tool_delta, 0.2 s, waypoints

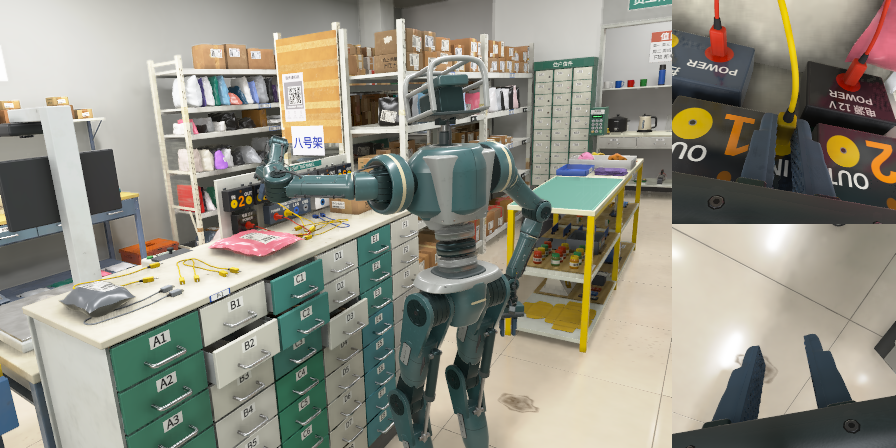R 625 931 1810, 1 100 0, -100 1 -6, 34. L -291 325 1825, -37 89 27, -60 -1 -80, 13. Base. Camera 1515, -1 24 97, 100 6 0

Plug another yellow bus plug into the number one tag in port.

R499501500500500500500 L489500507501496500487 B500500500
